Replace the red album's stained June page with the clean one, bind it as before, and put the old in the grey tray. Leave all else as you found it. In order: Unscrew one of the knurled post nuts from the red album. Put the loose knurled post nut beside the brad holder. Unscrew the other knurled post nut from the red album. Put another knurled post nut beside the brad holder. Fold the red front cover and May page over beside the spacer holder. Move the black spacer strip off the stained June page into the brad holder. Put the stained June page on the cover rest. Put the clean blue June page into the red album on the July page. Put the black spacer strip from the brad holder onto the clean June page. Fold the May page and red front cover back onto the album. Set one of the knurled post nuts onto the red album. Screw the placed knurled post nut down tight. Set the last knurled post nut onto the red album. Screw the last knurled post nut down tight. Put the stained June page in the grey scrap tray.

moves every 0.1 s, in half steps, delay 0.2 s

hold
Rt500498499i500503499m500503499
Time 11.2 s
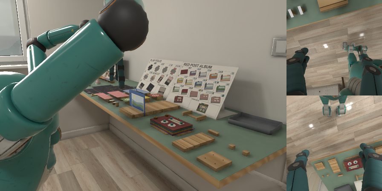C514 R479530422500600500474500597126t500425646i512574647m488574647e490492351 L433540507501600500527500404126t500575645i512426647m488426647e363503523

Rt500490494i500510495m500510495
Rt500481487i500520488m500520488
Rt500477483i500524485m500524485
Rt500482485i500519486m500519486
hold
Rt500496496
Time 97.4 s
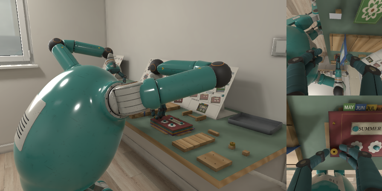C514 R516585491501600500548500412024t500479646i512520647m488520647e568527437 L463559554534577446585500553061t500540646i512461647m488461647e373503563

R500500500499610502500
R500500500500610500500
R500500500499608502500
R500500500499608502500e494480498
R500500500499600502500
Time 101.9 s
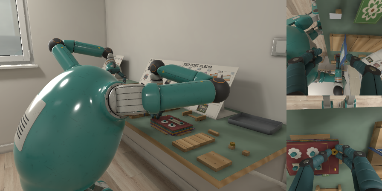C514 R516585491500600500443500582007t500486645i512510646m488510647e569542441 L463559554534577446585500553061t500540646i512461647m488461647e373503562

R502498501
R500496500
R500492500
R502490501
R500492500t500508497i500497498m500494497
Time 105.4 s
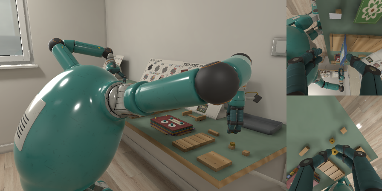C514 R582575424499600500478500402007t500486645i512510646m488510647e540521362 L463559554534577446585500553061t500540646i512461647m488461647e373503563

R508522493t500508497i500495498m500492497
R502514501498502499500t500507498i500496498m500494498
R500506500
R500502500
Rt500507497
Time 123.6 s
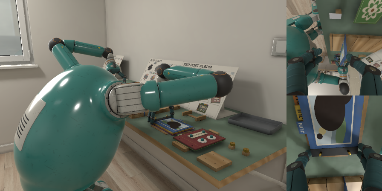C514 R523590496498600499416497446117t500433646i512568647m488567647e569536437 L463559554534577446585500553061t500540646i512461647m488461647e373503563

Rt500519503i500485503m500485503
Rt500518502
Rt500517502i500486502m500486502
Rt500515502i500487502m500487502
R500498500t500513502i500489502m500489502
R500494500t500511502i500491502m500491502e500488497
R500490500t500509502i500493502m500493502
R500488500t500507501i500494501m500495501
R500486500t500504501i500497501m500497501
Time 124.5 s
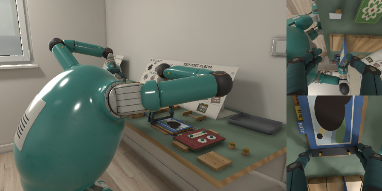C514 R523590496498600499416497446115t500434646i512566647m488566647e569535437 L463559554534577446585500553061t500540646i512461647m488461647e373503563

R500484500i500496501m500496501
R500484500
R500484500t500507501i500495501m500495501
R500486500t500508501i500494501m500494501
R499492502
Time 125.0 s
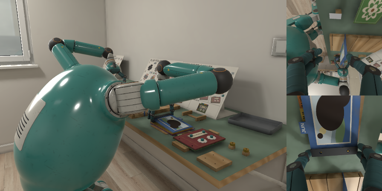C514 R523586496498600499416497446116t500433646i512567647m488567647e569532436 L463559554534577446585500553061t500540646i512461647m488461647e373503563

R499496502
R500498500t500506501i500495501m500495501
Rt500504501i500497501m500497501
Rt500503501i500498501m500498501
Rt500502501i500499500m500499500
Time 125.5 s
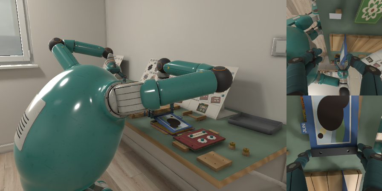C514 R523584496498600499416497446116t500433646i512566647m488567647e569531437 L463559554534577446585500553061t500540646i512461647m488461647e373503563

hold
Rt500504501i500497501m500497501
R500504500500502500500t500505501i500496501
R500510500498506499500m500496501
R500514500497506498500t500505501
R500512500498504499500t500506501i500495501m500495501
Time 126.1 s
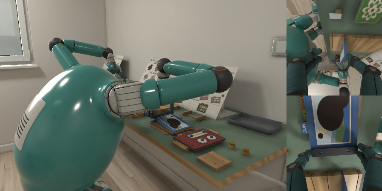C514 R523584496498600499416497446117t500433646i512567647m488567647e569531436 L463559554534577446585500553061t500540646i512461647m488461647e373503563

R500510500
R500508500t500505501i500496501m500496501
R500506500t500504501i500497501m500497501
R503506500t500503501i500498501m500498501
R502506497
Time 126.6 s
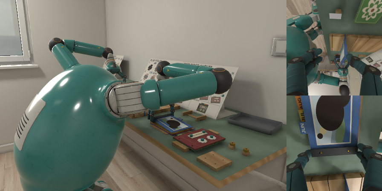C514 R523587496499600498414498449116t500433646i512567647m488567647e569533437 L463559554534577446585500553061t500540646i512461647m488461647e373503563

R500506497
R497504500t500505501i500496501m500495501
R499504504t500507502i500495501m500494501
R499504504t500508502i500494501
R499504502t500507502i500495501m500495501
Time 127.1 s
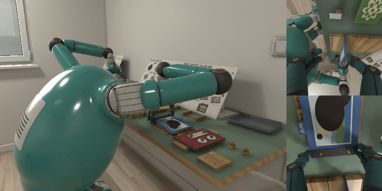C514 R523588496499600498414498449116t500433646i512567647m488567647e569533437 L463559554534577446585500553061t500540646i512461647m488461647e373503563

R498504499t500506501
R501504498t500505501i500496501m500496501
R501506498t500504501i500497501m500497501
R500506500t500503501m500498501
R500506500i500498500m500498500
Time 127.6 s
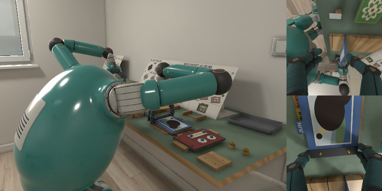C514 R523589496499600498414498449116t500434646i512567647m488567647e569534437 L463559554534577446585500553061t500540646i512461647m488461647e373503563

R500506500
hold
Rt500501500i500499500m500499500
hold
hold
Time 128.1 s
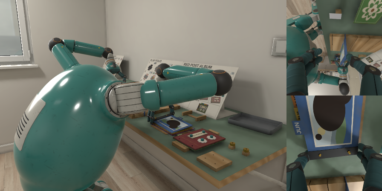C514 R523590496499600498414498449117t500433645i512567646m488567646e569534437 L463559554534577446585500553061t500540646i512461647m488461647e373503563

Rt500501500i500499500m500499500
Rt500501500i500499500m500499500
Rt500499500i500502500m500502500
Rt500497500i500503500m500503500
Rt500496500i500504500m500504500
Rt500494500i500505500m500505500
hold
Ri500501501m500501501
hold
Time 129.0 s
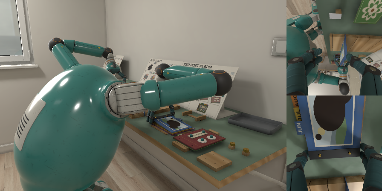C514 R523590496499600498414498449126t500427645i512573646m488573646e569534437 L463559554534577446585500553061t500540646i512461647m488461647e373503563

hold
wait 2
R500482500502496501500
R500466500503492502500
R500480500502494501500
R500506500
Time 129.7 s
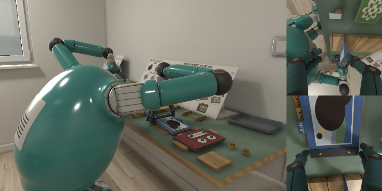C514 R523588496498600498415498447126t500425645i512573647m488574647e569534437 L463559554534577446585500553061t500540646i512461647m488461647e373503563

R500518500
R500516500
R500512500
R500510500
hold
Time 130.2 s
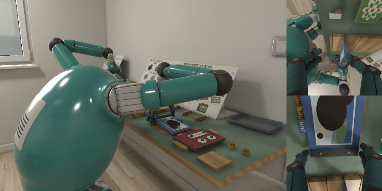C514 R523589496498600499416497446126t500425645i512573647m488574647e569534437 L463559554534577446585500553061t500540646i512461647m488461647e373503563

hold
hold
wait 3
R500496500503502502500
R500490500506502505500
R501488498506502505500
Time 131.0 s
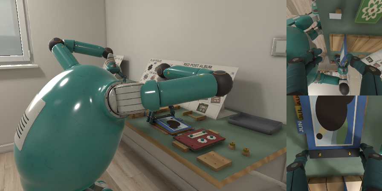C514 R523590496498600499416497446126t500425645i512573647m488574647e569535437 L463559554534577446585500553061t500540646i512461647m488461647e373503563

R501488498506502505500
R500494500505502504500
R500498500
hold
hold
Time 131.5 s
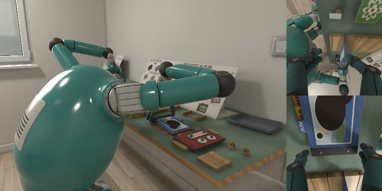C514 R523587496494600504415497447126t500425645i512573647m488574647e570535432 L463559554534577446585500553061t500540646i512461647m488461647e373503563

Rt500505500i500496500m500496500
Rt500506500i500495500m500495500
Rt500505500i500496500m500496500
Rt500502501i500499500m500499500
Rt500511503i500492502m500492502
Rt500503502i500497501m500497501
Rt500512502i500489502m500490502
Rt500522503i500482503m500482503
Rt500523503
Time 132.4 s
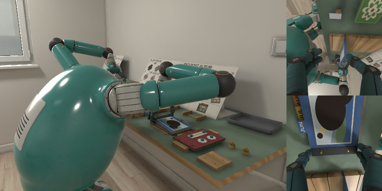C514 R523587496494600504415497447116t500433647i512567647m488567647e570535432 L463559554534577446585500553061t500540646i512461647m488461647e373503563

Rt500518501m500487501
Rt500490497i500512497m500513497
Rt500487496i500515496m500518496
Rt500487496m500515497
Rt500495498i500505498m500505498
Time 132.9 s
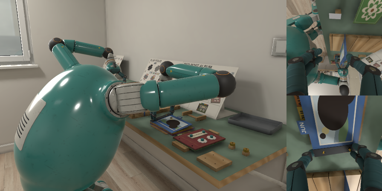C514 R524587496494600504415497448097t500440648i512556649m488553649e570535432 L463559554534577446585500553061t500540646i512461647m488461647e373503563

Rt500501501i500499500
Rt500503501
hold
Ri500500501
Rt500494500i500507500m500507500
hold
Ri500504500
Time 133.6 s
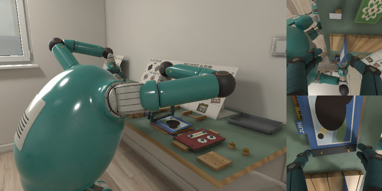C514 R523587496494600504415497447118t500432645i512567647m488567646e570535432 L463559554534577446585500553061t500540646i512461647m488461647e373503563

hold
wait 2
R500502500497500498500
R497502500490500493500
R497506500490500493500
R497512500495500496500
